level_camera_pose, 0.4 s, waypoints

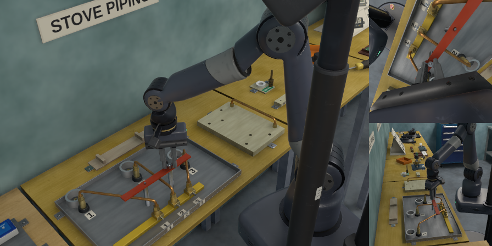R -78 745 844, 3 100 -2, -100 3 -5, 17. Base. Camera 842, -3 59 81, 100 5 0
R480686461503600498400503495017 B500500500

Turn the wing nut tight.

R480686461503600498400503492000
